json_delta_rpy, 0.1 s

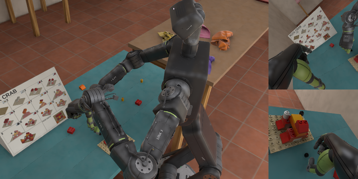R 416 87 36, 0 0 -100, -20 98 0, 16, tips 17 25 107, 17 68 108, 6 44 74, -10 40 66, -22 39 59. L 401 288 335, 0 0 -100, -90 44 0, 72, tips 15 12 123, 15 -105 124, 6 -44 74, -10 -40 66, -22 -40 59. Base. Camera 29 981 1164, 17 -74 -65, -97 -25 4

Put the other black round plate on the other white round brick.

{"right": {"position": {"x": 0.0, "y": 0.0, "z": -0.4}, "grip": 0.17}, "left": {"grip": 0.74}}
